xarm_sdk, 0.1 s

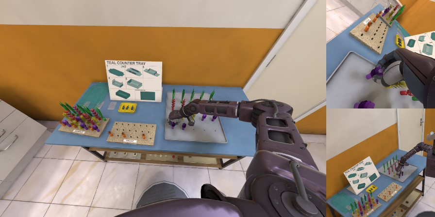R 470 -153 66, 0 0 -100, 43 90 0, 14, tips 13 26 104, 20 54 105, 5 52 105, -9 34 55, -18 33 49. Base. Head -12 50. Camera 127 -18 646, 63 -13 -77, -20 -98 0
arm.set_servo_cartesian([469.7, -153.4, 66.4, 180.0, -0.1, 154.6])
arm.set_gripper_position(151)
arm.move_thumb(13.1, 26.1, 104.1)
arm.move_index(19.8, 53.8, 105.2)
arm.move_middle(4.9, 52.2, 104.7)
arm.move_ring(-8.5, 34.1, 54.7)
arm.move_little(-17.9, 33.1, 49.1)
base.move(0.0, 0.0, 0.0)
head.move(-11.6, 50.0)

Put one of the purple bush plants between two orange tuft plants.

arm.set_servo_cartesian([470.2, -137.2, 91.2, 179.9, -0.2, 154.8])
arm.set_gripper_position(0)
arm.move_thumb(13.9, 37.9, 100.1)
arm.move_index(18.9, 47.0, 103.3)
arm.move_middle(4.9, 47.4, 102.6)
arm.move_ring(-8.5, 34.1, 52.3)
arm.move_little(-17.3, 33.1, 48.0)
